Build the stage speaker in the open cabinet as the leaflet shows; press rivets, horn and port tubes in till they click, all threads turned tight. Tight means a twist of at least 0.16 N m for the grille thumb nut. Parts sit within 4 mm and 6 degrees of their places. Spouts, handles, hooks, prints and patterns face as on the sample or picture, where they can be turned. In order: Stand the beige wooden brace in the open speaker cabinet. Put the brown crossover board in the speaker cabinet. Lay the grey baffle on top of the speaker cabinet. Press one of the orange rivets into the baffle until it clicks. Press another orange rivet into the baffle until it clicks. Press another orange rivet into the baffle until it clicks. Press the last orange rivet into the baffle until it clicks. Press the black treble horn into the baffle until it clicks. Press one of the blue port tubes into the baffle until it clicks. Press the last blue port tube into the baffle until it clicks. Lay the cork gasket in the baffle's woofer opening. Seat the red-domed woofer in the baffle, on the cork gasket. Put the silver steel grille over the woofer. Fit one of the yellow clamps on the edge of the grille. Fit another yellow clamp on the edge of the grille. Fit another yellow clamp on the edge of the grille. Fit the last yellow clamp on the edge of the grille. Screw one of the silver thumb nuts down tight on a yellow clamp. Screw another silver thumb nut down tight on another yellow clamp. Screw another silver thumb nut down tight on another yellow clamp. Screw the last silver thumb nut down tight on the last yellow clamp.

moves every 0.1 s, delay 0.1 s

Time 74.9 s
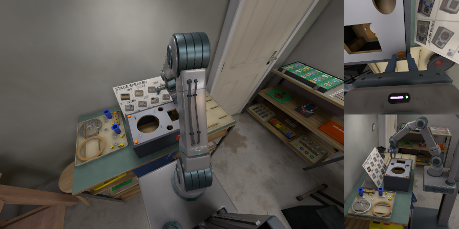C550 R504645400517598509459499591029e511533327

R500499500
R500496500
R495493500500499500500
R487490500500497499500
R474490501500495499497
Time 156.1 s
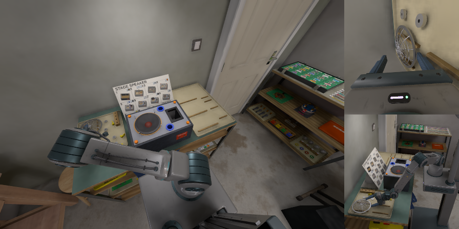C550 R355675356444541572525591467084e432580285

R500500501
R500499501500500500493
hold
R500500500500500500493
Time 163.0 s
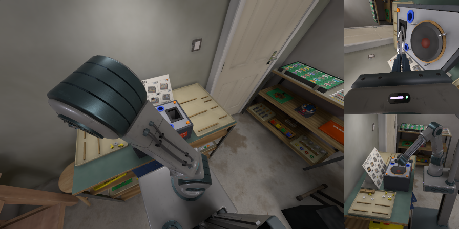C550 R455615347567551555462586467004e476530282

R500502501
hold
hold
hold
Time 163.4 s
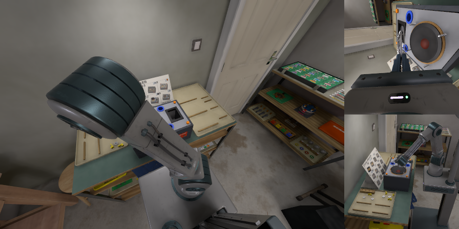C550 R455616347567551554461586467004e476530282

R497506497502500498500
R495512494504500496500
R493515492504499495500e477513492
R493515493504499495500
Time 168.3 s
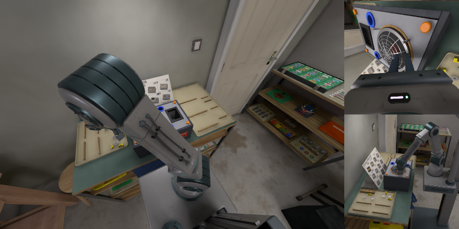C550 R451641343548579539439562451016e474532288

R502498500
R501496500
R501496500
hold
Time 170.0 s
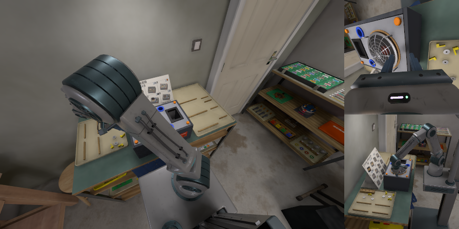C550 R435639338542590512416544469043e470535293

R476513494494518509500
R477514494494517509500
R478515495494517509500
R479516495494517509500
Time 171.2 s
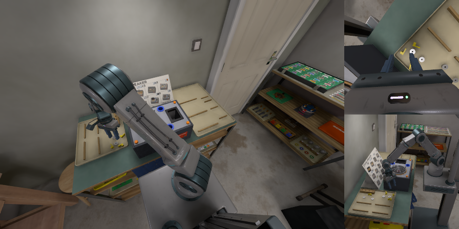C550 R409661333499595470406509531043e462547310

R485525500494517509500e496512516
R484525500494517509500
R485525501494517509500
R487524502494515508500
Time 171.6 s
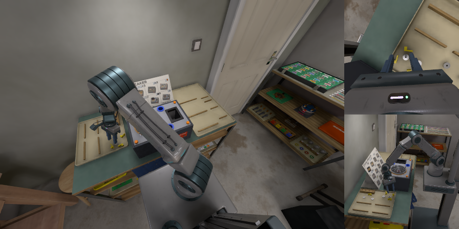C550 R403671333480591464415502553043e460552317

R489521501495513507500
R492515501496510505500
R495509500498506504500
hold
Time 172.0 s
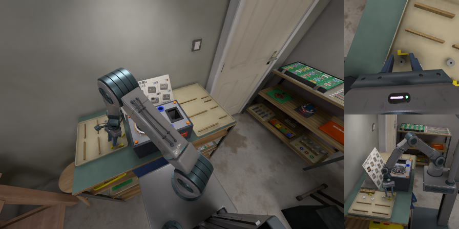C550 R399677333468587462424500565043e461556324

hold
hold
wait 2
R499504501499499500500
R499508501499498500500
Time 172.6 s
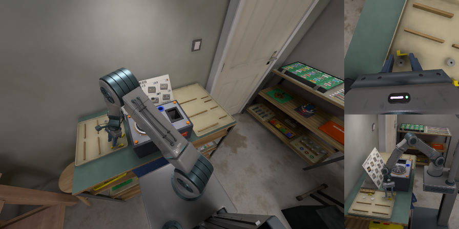C550 R399678333467587462424500565043e460557324

R499513501
R499514500
R500512499
R500508500
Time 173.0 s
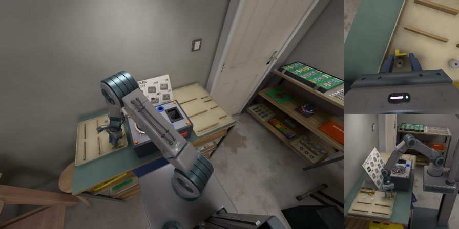C550 R399683334468586461423500563043e459561327

hold
hold
hold
R501500500500500500460
R500500500500500500460
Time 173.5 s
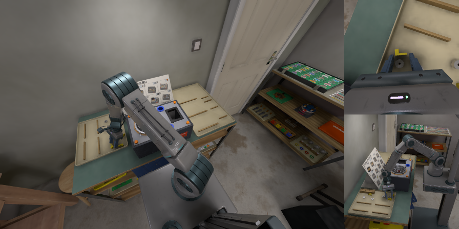C550 R399684334468586461423500564043e458561327

R500500500500500500466
hold
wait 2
R500497500
R501492500
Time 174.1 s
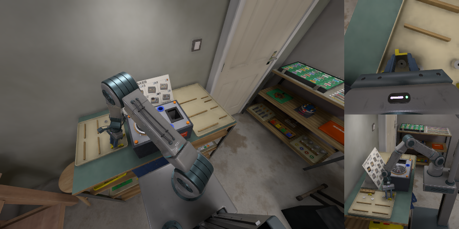C550 R399684334468586461423500564031e459561327

R505483500500502498500
R510475500499503495500
R516466500500505491500
R522460501500508488500
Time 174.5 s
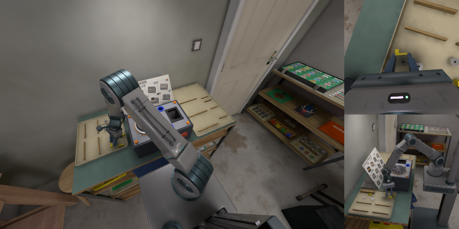C550 R401676334471588462425504566031e461554321

R527458501501510485500
R529459501501511484500
R529462500501511483500
R528465500502510483500
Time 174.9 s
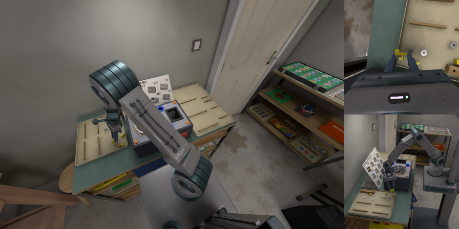C550 R412660334484593466437517576031e467542309

R528469500502510482500
R527472500502510482500
R525475500503510482500
R524478499504509482500
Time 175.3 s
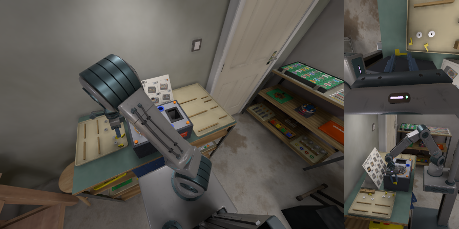C550 R423647334502595470454527584031e470537300

R523481499504509482500
R522483499504509483500
R521485499504509483500
R520486498504509483500
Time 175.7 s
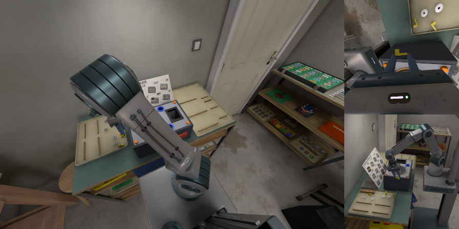C550 R433640334522594474473531591031e470536295

R518489499504509482500
R516490499504509482500
R515492499504509482500
R514493499504508483500
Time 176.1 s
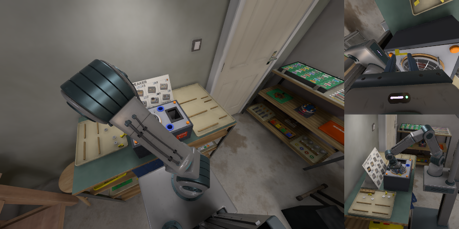C550 R440635333541588476492530595031e466538293

R514494499505508483500
R512495499505508483500
R511495499505509482500
R509496500505509482500
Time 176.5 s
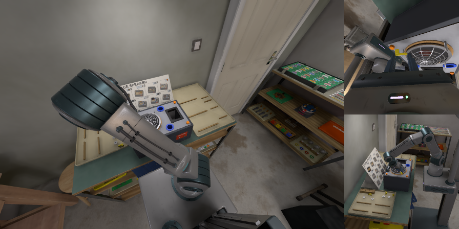C550 R445633333558577476510523597031e460542292

R508497500505508482500
R507497500505508483500
R506498500505508483500
R504500501504507484500
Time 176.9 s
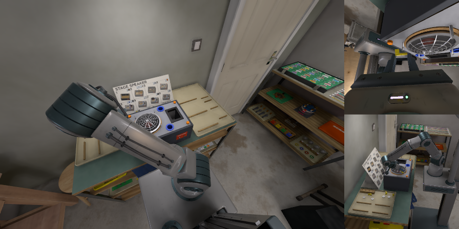C550 R448632333573563473526511596031e452549291

R503503501504505487500
R502505501503504490500
R502506500502503494500
R501506501
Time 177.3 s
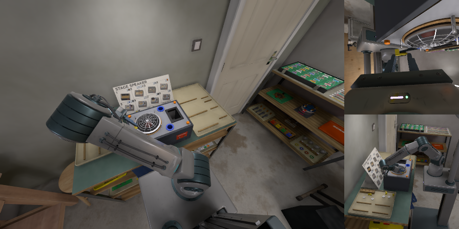C550 R449633333581551470534501594031e447556292

hold
R500501500
hold
hold
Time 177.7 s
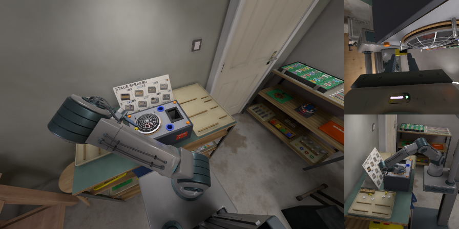C550 R449634334581550470535500594031e446557292

hold
R505502498
R510504496
R513505495
R513504496
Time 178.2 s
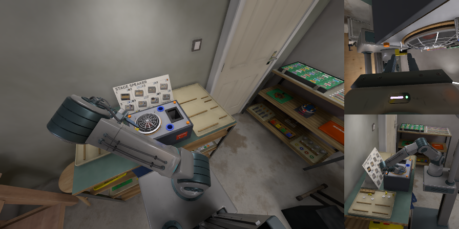C550 R452635333581550470535500594031e447556291

R508504497
R503503499
R500505500
R500505500
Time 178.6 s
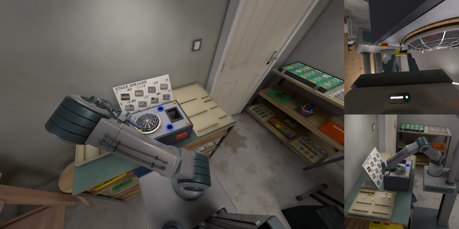C550 R455637332581550470535500594031e447555291

R500504500
hold
hold
hold
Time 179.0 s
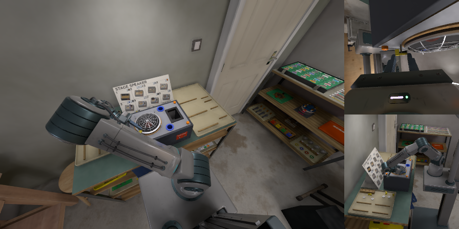C550 R455638332581550470535500594031e447556291

R500502500504500498500
R500505500509500496500
R500506499511500495500
R500505499511500496510
R500503500507500498505
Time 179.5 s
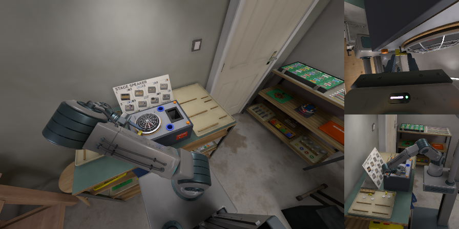C550 R455640332584549476535487593031e445558287

R500501500503500499500
hold
hold
hold
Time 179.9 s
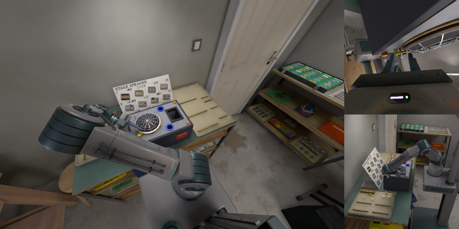C550 R454641331584549478534482592036e444558287

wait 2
R498493500
R496486501
R496480501
R497479501497498501500
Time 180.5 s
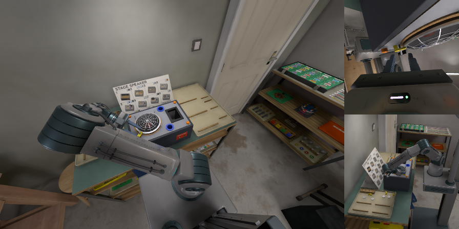C550 R453636332584549478534483592036e446556286

R499485501481489505500
R500494501463479510500
R500499501453473512500
R500500500451472513500
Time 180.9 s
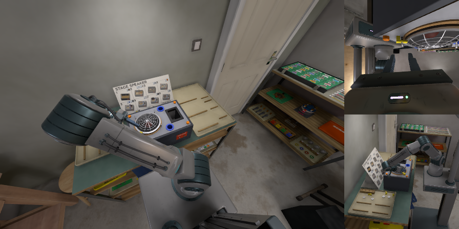C550 R453632332584549478510526596036e450552291

R500501500451472514500
R501501500451472514500
R501501500451472514500
R500500500452472513500
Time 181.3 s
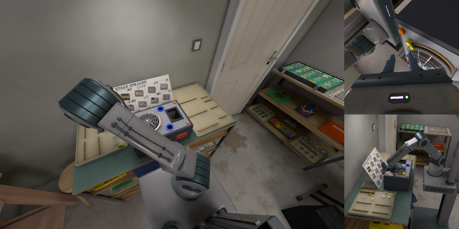C550 R453632332584550478468578553036e456548300

R500500500452472513500
R499500500454474513507
R497501500469483510500
R494502500485492507500
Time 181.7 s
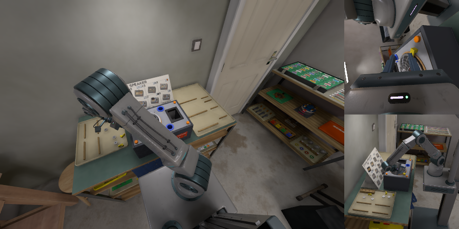C550 R452632332583550477446584488036e460547307

R487505500493496507500
R480507501492497510500
R474511501490496513500
R469514501489495515500
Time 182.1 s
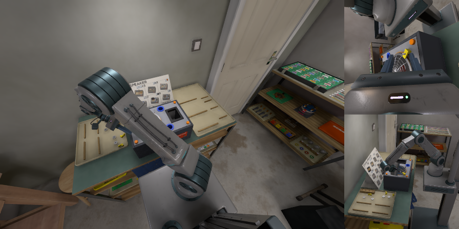C550 R445635332578558475437573475043e459549309

R467518500489495516500
R466520501488494516500
R466524501488494516500
R466527501488494516500
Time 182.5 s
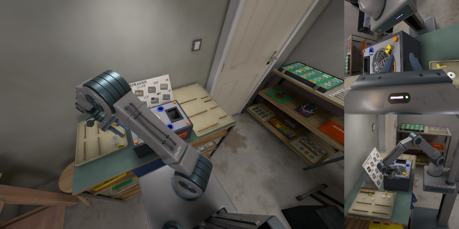C550 R431643332566569470426552458043e456554314

R468532501488494515500
R470535502487494515500
R473539503487495516500
R476542504488495516500
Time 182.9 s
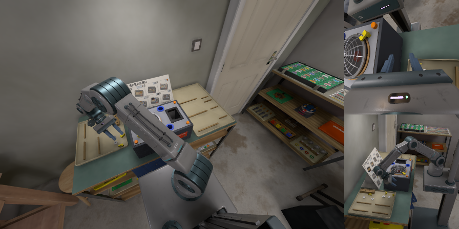C550 R418657333553576462421527444043e453564322

R481543504489495515500
R484541504490495514500
R490533503493497511500
R494523502495498508500
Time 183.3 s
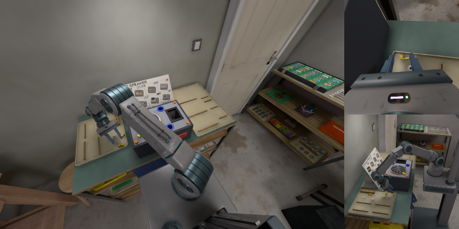C550 R412673334541578454422504437043e451575330

R497512501
hold
R500500500
R501499500500500500500
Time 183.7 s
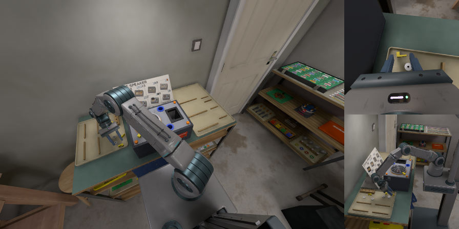C550 R411676334539579452423500437043e451577331

hold
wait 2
R501506500500499500500
R501512500
R501516500500499500500
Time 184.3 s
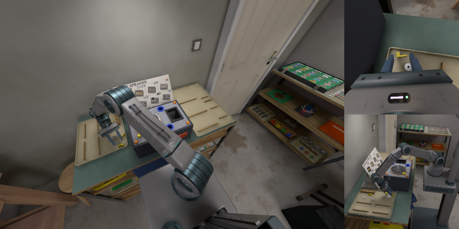C550 R411678334539579452423500436043e450579332

R501515500
R501512500
R500508500
hold
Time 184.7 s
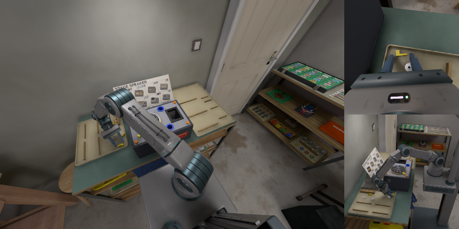C550 R411683334539579453423500436043e449582332

R500501500
hold
R500500500500500500460
R500500500500500500460
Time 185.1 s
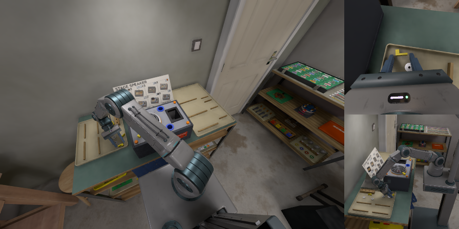C550 R411684334539579453423500436034e449582332

R500500500500500500466
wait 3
R500496500
R501492500500499501500
R503482501500498502500
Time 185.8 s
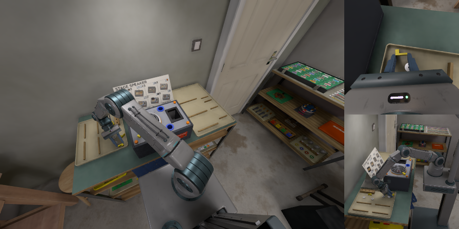C550 R411683334539579453424500436031e450581332

R505472502500496504500
R508460504501492508500
R512454505501489510500
R514450506501487512500
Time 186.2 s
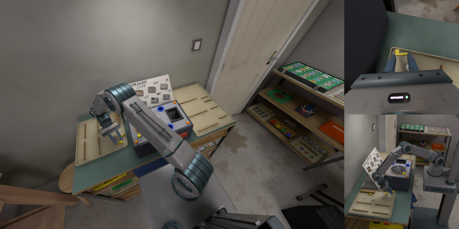C550 R413671335536582457429494429031e457567330

R515450507500486513500
R516452507500485514500
R517455507500485514500
R517459506500486514500
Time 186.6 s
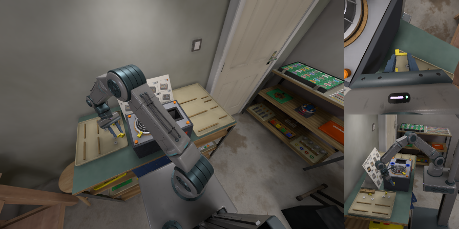C550 R420651338528589464447483417031e471549326

R517462506499486514500
R517465506499486514500
R516468506499486514500
R515472506499486514500
